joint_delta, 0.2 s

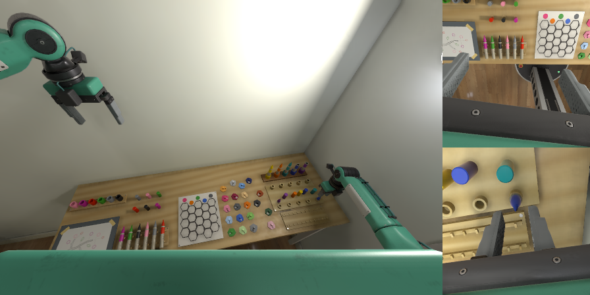R joints 9 43 -11 71 45 -77 -15, 494 -566 80, 0 0 -100, 17 -99 0, 30. L joints 119 67 -104 112 105 -97 45, 502 365 599, 0 0 -100, 0 -100 0, 110. Torso joints 922. Base. Head 0 49. Camera 133 0 902, 65 0 -76, 0 -100 0

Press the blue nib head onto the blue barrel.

R508488492471493519490500 B500500500
